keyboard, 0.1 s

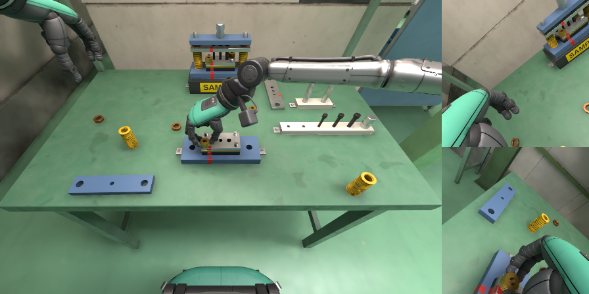R -43 383 322, -2 100 2, -100 -2 0, 17, tips 15 30 124, 24 63 125, 5 61 124, -9 40 59, -21 40 54. L -287 199 379, 0 100 -1, 0 -1 -100, 71, tips 15 -4 124, 24 -89 125, 6 -89 125, -10 -40 66, -21 -39 59. Base. Head 0 44. Camera 460, 0 79 62, 100 0 0

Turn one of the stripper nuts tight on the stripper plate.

R> e7 x15 ring 0 1 -1 L> x1
